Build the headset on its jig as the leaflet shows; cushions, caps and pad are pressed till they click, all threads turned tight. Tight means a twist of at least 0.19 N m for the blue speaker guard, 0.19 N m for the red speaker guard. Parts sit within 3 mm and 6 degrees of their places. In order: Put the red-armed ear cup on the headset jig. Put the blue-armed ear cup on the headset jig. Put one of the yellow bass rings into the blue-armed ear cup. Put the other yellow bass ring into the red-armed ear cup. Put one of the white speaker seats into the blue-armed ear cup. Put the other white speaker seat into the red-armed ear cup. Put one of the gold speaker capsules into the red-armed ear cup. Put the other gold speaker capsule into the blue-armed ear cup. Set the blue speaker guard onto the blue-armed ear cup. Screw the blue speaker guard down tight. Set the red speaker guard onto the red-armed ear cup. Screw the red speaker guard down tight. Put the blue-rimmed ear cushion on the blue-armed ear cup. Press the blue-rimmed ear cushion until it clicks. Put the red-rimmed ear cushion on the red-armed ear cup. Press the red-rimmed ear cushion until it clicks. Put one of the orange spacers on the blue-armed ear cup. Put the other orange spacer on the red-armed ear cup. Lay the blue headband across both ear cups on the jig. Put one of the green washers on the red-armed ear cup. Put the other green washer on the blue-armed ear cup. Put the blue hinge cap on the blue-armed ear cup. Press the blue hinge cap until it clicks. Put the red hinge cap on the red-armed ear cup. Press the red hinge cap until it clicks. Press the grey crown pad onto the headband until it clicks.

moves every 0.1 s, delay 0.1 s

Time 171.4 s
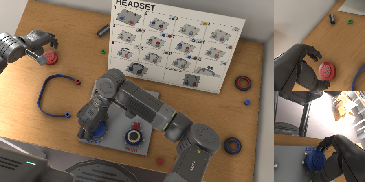C569 R472758319501600500439500421062t515508624i524585625m507585625r490540564l479539558e546711297 L425757390500600500454500411061t515491625i524415626m506416626r490460566l479461560e363717310

R501499499r500500502l500500502
R501499499500499500500r500501501
Rr500501501
hold
R500500499500501500500t500503500i500497500m500497500
R501500499500502500500t500505500i500495500m500495500
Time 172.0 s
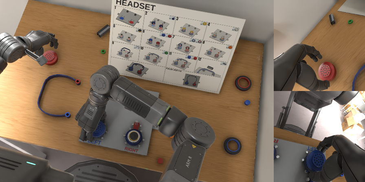C569 R472758319501600499444500417062t515508624i524585625m507585625r490540566l479539560e545711298 L425757390500600500454500411061t515491625i524415626m506416626r490460566l479461560e363717310

R501499499500503500500t500505500m500495500
R501499499500505500500t500505500i500495500m500495500
R500499499500510500500t500499500i500495500m500495500
R501499499501525500500t500499500i500499500m500499500
R501499499501540500500t501506500i500499500m500498500r500500499l500500499
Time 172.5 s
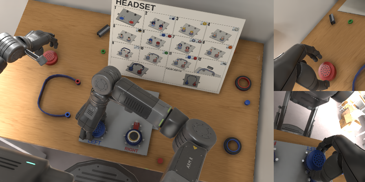C569 R472758319501600499434500425053t514511624i524579626m507579626r490540566l479539560e548712295 L425757390500600500454500411061t515491625i524415626m506416626r490460566l479461560e363717310

R502500500500548500500t502513499i499497500m500496499r500500497l501500497
R501500500500550501500t502516498i499494499m499493498
R500500500500551500500m499492498r500500497
R500499499500551500500t501515498i499491499m499490498r500500497l501500497
R500499499500551500500e506518462
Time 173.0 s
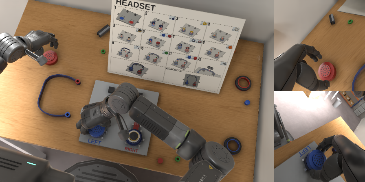C569 R472758319501600498400501508050t515514624i524579625m506579625r491540562l479539556e559718277 L425757390500600500454500411061t515491625i524415626m506416626r490460566l479461560e363717310

R500499499501551500500i499492499m500491498r499500497
R500499500501551500500r499500497l500500498
R500499500501550500500
R500499500500551500500
R500499500500548500500r500501498l500501498
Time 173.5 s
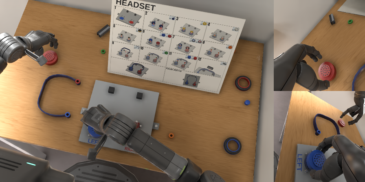C569 R472758319499600499443500582050t515513624i524578625m506579625r490540559l479539553e551731259 L425757390500600500454500411061t515491625i524415626m506416626r490460566l479461560e363717310

R500499500500532500500
R500499500500513499500
hold
Rr500502499l500501499
hold
